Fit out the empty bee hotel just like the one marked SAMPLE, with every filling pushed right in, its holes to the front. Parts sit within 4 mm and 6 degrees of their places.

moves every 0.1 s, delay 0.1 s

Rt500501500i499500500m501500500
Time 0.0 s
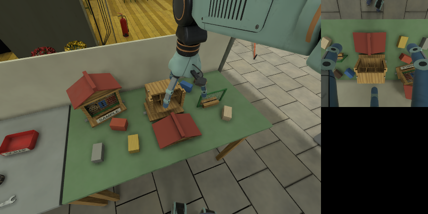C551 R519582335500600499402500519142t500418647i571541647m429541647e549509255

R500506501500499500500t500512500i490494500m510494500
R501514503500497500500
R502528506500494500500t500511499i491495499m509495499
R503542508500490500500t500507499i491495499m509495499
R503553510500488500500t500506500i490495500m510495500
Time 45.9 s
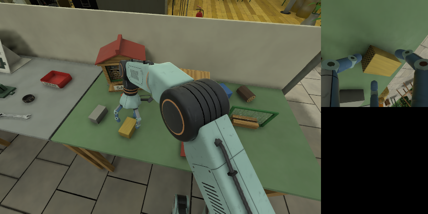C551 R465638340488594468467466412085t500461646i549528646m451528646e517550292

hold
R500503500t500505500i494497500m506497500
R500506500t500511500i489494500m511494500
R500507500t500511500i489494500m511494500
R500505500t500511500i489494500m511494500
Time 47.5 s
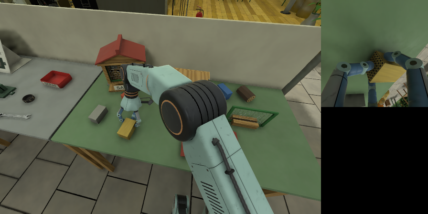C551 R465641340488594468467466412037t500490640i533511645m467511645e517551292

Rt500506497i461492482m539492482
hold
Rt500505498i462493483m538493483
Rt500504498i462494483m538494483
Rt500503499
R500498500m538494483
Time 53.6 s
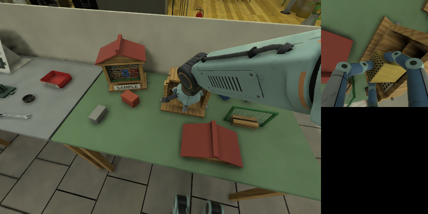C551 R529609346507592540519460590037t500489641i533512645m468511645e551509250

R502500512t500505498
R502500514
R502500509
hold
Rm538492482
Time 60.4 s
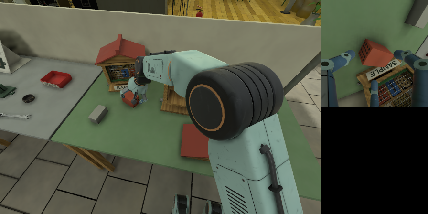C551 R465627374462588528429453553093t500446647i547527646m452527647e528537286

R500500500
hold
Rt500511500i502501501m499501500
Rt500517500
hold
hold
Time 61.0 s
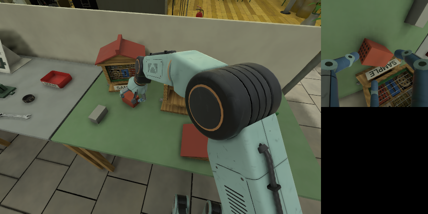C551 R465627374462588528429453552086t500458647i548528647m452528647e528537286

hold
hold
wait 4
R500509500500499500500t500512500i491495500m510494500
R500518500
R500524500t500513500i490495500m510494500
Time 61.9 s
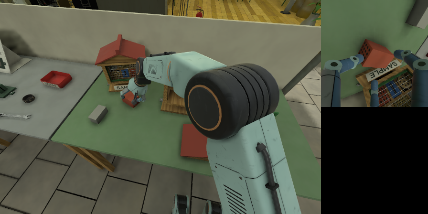C551 R465630374462588528429453552074t500468647i545526647m456526647e528538287

R500526500t500506500i490494500m510494500
R500521500t500506500i489494500m511494500
R500516500i489494500m511494500
R500508500t500501499i495497499m501500499
Rt500510495i485492495m514493495
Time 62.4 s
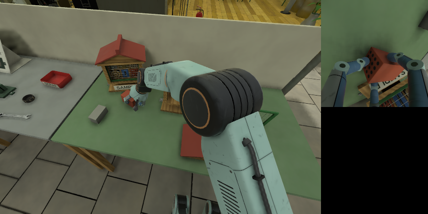C551 R465640374462588528429453552050t500479647i534519648m466519648e526542290

Rt500519490i472485488m528485488
Rt500526486i463480481m537480481
Rt500523487
Rt500520489i463484482m537484482
Rt500518490i463485481
Rm537485482
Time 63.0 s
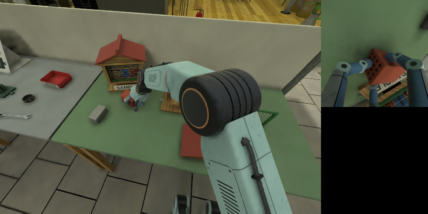C551 R465641374462588528429453552041t500486643i533516646m467515646e526543290

Rt500517490m537486481
hold
Ri462486481m538486481
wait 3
Rt500516491i461486480m539487480
R500499500
hold
Rt500515492i460487480
hold
hold
R500487500t500514492m539488480
R500477499
R500474499
R500478500t500513494i461488481m539489481
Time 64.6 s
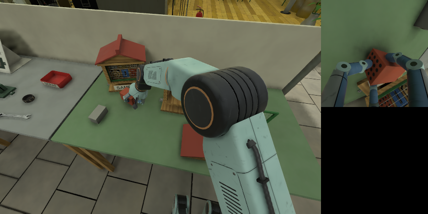C551 R465635373462588528429453552042t500486643i533516646m467516646e527541289

R500487500
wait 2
Rt500512494i460489480
R501498499
R507496491500504500500
R514494481501509500500
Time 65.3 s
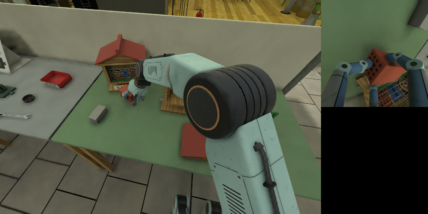C551 R465631373462588528429453552042t500486644i533516646m467516646e528538287

R524490467501515501500t500511495i460489480m540490481
R531487458500519501500
R533487454500521500500
R532488456499521500500t500510495i460490480
R532488460499520500500m540491481
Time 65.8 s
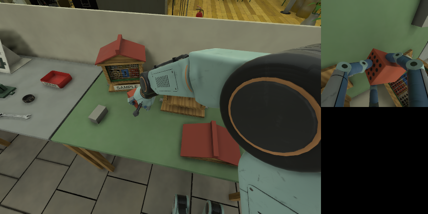C551 R479626356471588538446452570042t500486644i533516646m468516646e536522271

R535487463500520500500t500509495
R541486464500522500500t500509496
R547484465499523500500
R553483470499524500500t500508496i459491480
R557482477500525499500
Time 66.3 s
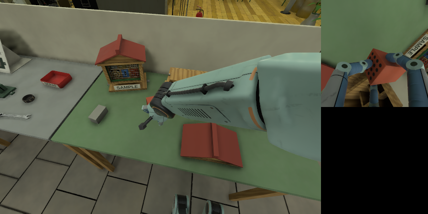C551 R500619336488588546478452585042t500486644i533516646m468516646e548510251

R560482486500524499500t500508496m540491480
R559485494499521499500t500507497
R552495505499517499500
R542507515500512499500m541492480
R529519524500507499500
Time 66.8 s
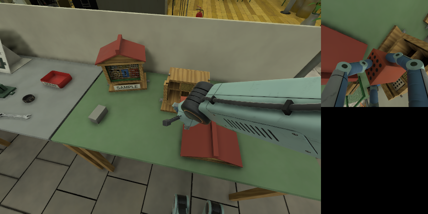C551 R531612330506588546513453587042t500486644i533517646m468516646e556506236

R520523528t500506497
R513518524
R510509517
R506502509
hold
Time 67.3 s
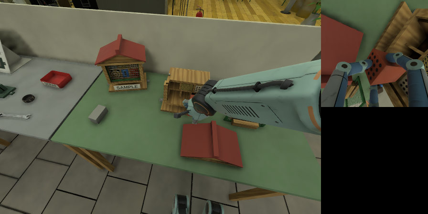C551 R541621341509589545518454587042t500486644i533517646m468517646e553509249

hold
Ri459491479
R501499500
R503502502501500499500t500506498
R505505504
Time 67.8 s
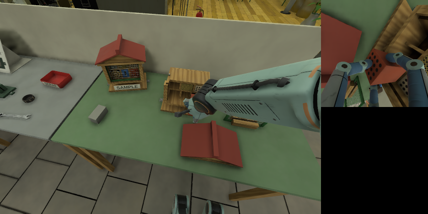C551 R542621342509589546518453587042t500486644i533517646m468517646e553509250

R504504505501501500500
R503500505
R502498506
R502499508
R502499508
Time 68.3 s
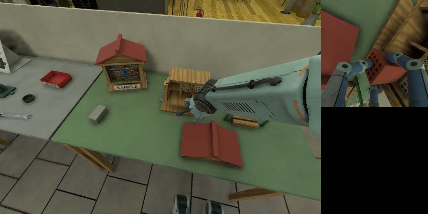C551 R544623345510588546518453586042t500486645i533517646m468517646e553510252

R502498507
R501498504
hold
R500499500
hold
Rt500491500i481497494m519498494
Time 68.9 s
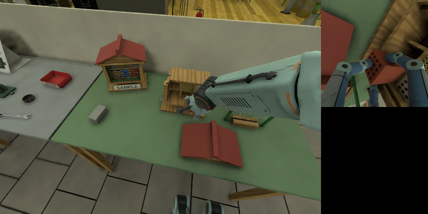C551 R544623348510588546518453586042t500486645i533517646m468516646e553511254

Rt500490498i512507500m488507500
Rt500491497i513508500m487508500
Rt500487499i513509500m487508500
R500501500t500492502i506504500m493504500
Rt500494503i498500500m502500500
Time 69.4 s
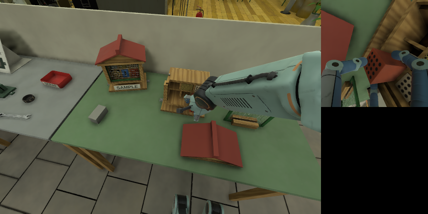C551 R544623348510588547518452586070t500472643i545524646m456523646e553511254

Rt500499503i494497500m508498501
Rm513497501
hold
Rm502499500
Ri499500500m496501499
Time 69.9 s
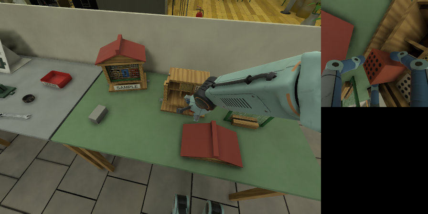C551 R544623348510588547518452586062t500469646i540522646m466521647e553511254

Rm491502498
Rm494502499
Rt500499500m498501500
Rm502500501
R499500495
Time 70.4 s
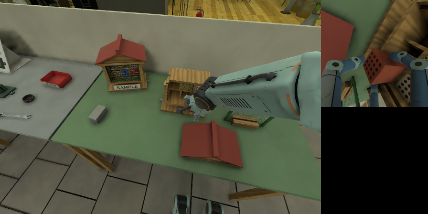C551 R544623348510588547518452586066t500469646i539522647m459523646e553511254

R497500486
R496500478
R495500472
R499501472501503499500
R506503475504507499500
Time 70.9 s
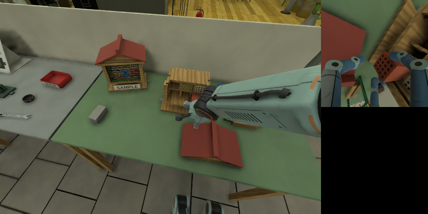C551 R543623337511588547519452586065t500468646i539522647m461522647e553509248

R510505479506509499500
R512505482506510498500
R512503491505508498500
R509501504504505499500
R507501514
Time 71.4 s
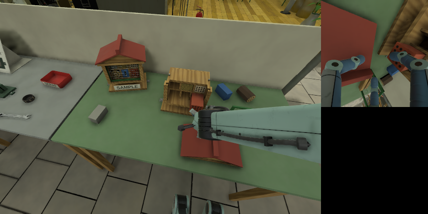C551 R549625329521582553529443577065t500468646i539522647m461522647e554507243

R505501519500501500500
R505500521
R505499522
R505499523i500502500
R505500524i500503501
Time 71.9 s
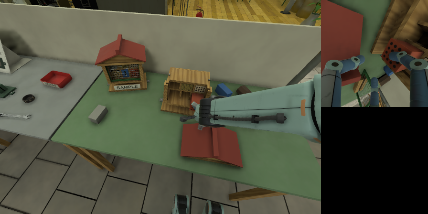C551 R551625340521582553530443576065t500468646i539521646m461522647e553509249

R505500523i501505501
R505499523i502507501
R504499521i502507501
R503500517i502506500
R503500512i502503499
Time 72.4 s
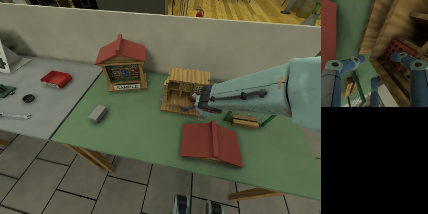C551 R554625352521582553530443576067t500468646i539526647m461522647e553512257

R502500509i502499498
R501499506i501495498
R501500504i501495499
Ri502496501
Ri502499502
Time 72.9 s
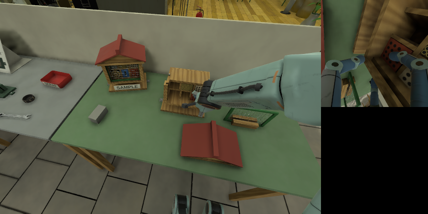C551 R555625356521582554530442576065t500468646i539520645m461522647e553514260

Ri500503503
Ri498507503
R499500498t500487501i499503500
R498500490i499504499
R496500479t500489500i500503498
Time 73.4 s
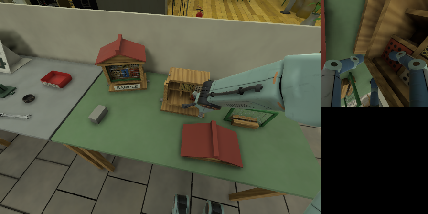C551 R554625355521582554530442576069t500462647i539521648m461522647e553513260

R494499467
R494496462499499500500i501500500
R499489468498496500500
R506482478497494501500
R510478487496494501500
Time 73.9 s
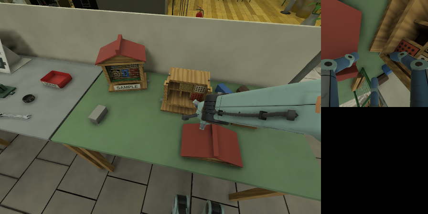C551 R553621338519582553527443578075t500455646i540523647m461522647e554508247

R511478492496494501500
R511478494496494501500
R512477495496493501500
R513477495495492500500
R515477496495491500500
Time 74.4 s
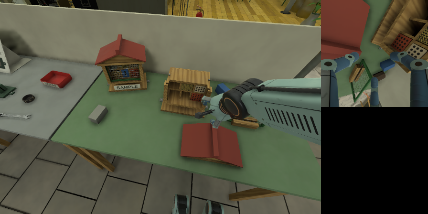C551 R559609334511586549518450584075t500455646i540523647m461522647e556505233

R518476500494489501500
R523477506493488501500
R530485519492485500500
R535496533491483499500
R535511545492485499500
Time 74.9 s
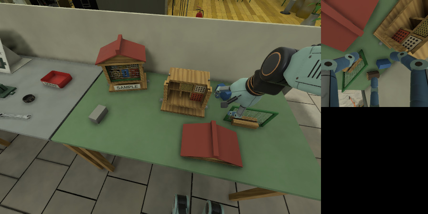C551 R571598339499592539498461592075t500455646i540523647m461522647e555505234

R533524552494487499500
R531531555495489499500
R530534555495490498500
R528534554496491498500
R526532552497491498500
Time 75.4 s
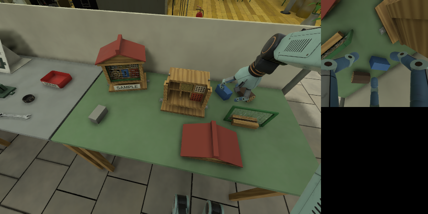C551 R588612366492596526476473593075t500455646i540523647m461522647e566520269

R523528546497492498500
R519525539498494498500
R514518528499496498500
R508510517500497498500
R503504508
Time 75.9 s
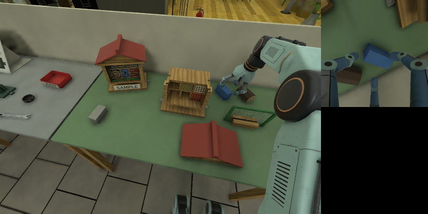C551 R599625387492598519464479591075t500455646i540523647m461522647e576546293

hold
R500500500
R500500500500500500500
hold
hold
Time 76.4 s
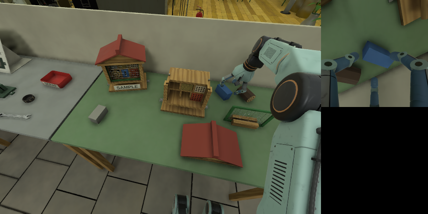C551 R599626388492598519463479591075t500455646i540523647m461522647e577548295

R499509500t500506500i495497500m505497500
R498518500t500512500i489494500m511494500
R498525501t500512500
R499527501t500512500i489494500m511494500
R499523500t500511500i489494500m510494500
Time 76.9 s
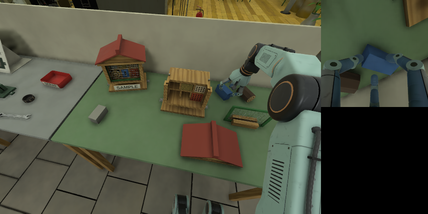C551 R599634388492598519463479591053t500466646i531518647m470517647e577550296

R499516500t500506498i491495497m509495497
R500508500t500514494i480489491m520489490
Rt500522489i469483482m532483481
Rt500524488i467483480m533483479
Rt500522489m533484480
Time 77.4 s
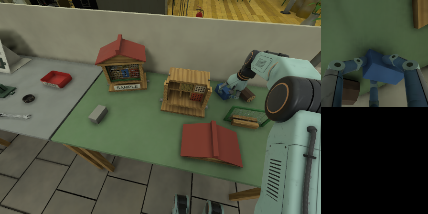C551 R599640388492598520463479591036t500476644i525511646m475511645e577553297

Rt500518491i467486480m533487481
Rm533488481
Ri467487480
hold
hold
Ri466488480m534489481
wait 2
R500489500
R500478500t500517492i465487479m535489480
R500475500
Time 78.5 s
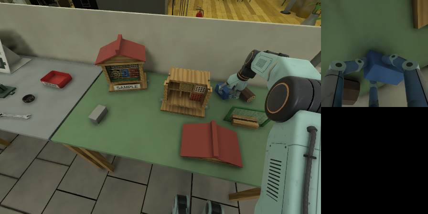C551 R598638388492598519463479591035t500478644i525512645m476511645e577552297

R500479500
R500489500t500516493i465488479m536490480
R500496500
hold
hold
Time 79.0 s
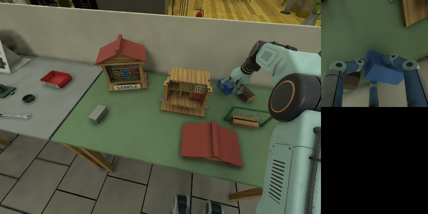C551 R598630388492598519463479591035t500478644i525512645m476511645e577549295

R500490499t500514493
R501477498
R502461497
R502451496
R502446496
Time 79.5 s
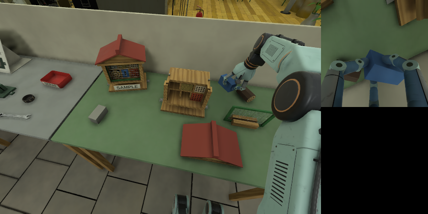C551 R599620387492598520463479591035t500478644i525512645m476512645e576547293

R502444495t500513494i464489479m536490479
R503445493
R504447488500501500500
R506460478500503501500i464490480m536491480
R507473468500504501500
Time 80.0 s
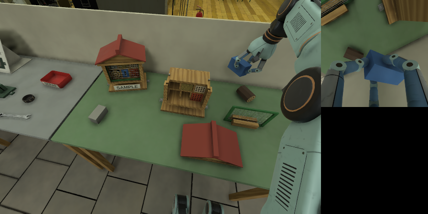C551 R600590384493598520464479591035t500478644i525512645m476512645e577542290

R507489460500504500500t500512495m536492480
R508502456500505500500
R509510452500506500500t500511495
R510514447499507500500i464490479
R510516443499508500500
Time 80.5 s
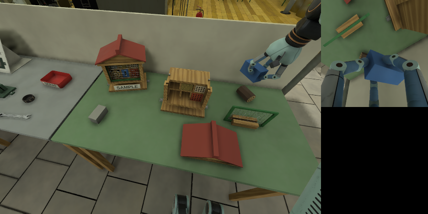C551 R605586362494598521472478594035t500478644i525512645m476512645e572522270

R510516441500508500500m536492480
R511517440499508500500t500510496
R514519441499508500500
R519523447499509500500i463491479
R525526453499510500500m536493480
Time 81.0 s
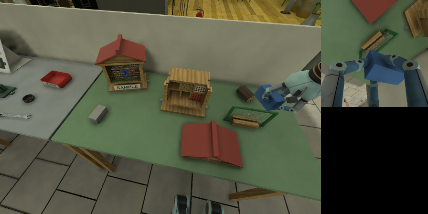C551 R611595330497597522487477597035t500478644i525513645m476512645e565510249

R533530465499511500500
R540533477499511499500t500509496
R544533492499510499500
R543533502500510500500
R536534507500508499500m537493480
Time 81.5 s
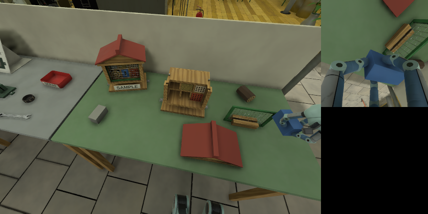C551 R630612314501598522506478597035t500478644i525513645m476512645e570511250

R524534507500505499500t500508497
R512534505
R503533503i462492479
R500530501
R500526500t500507497i462492478
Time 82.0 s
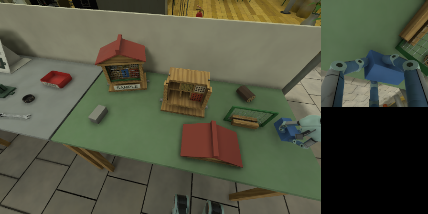C551 R641631316503598522514478597035t500478644i525513645m476513645e583519259

R500518501
R500512500
R500505500i462492478
hold
hold
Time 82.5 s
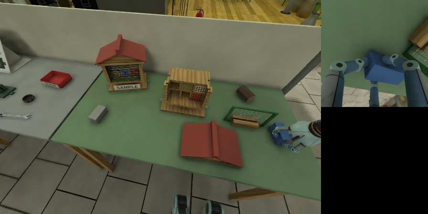C551 R641640316503598522514478597036t500478644i525513645m476513645e587522262

Rt500484500i505504499m495504499
Rt500485499i509505499m491505499
Rt500485499
Rt500493500i511506500m490506499
R500501500t500497502i503502501m496502501
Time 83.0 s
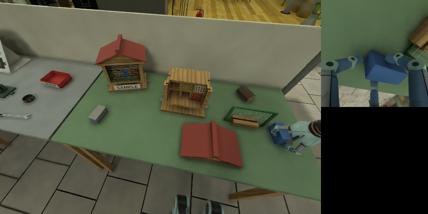C551 R641640316504597522514478596057t500463643i532518645m469517644e587522262

Rt500499503i498500502m500500502
Rm503499502
hold
hold
Ri499499500m502500500
hold
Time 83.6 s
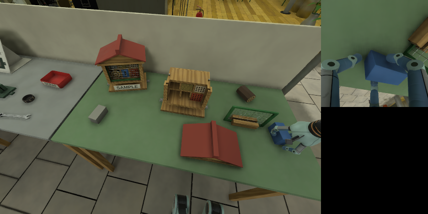C551 R641640316504597522514478596059t500461646i532518646m469518646e587522262

Ri499500500
R500498500t500495500i506504500m493504500
R500490500
R500479500500501500500
R499463501500506500500
R499451502500512499500
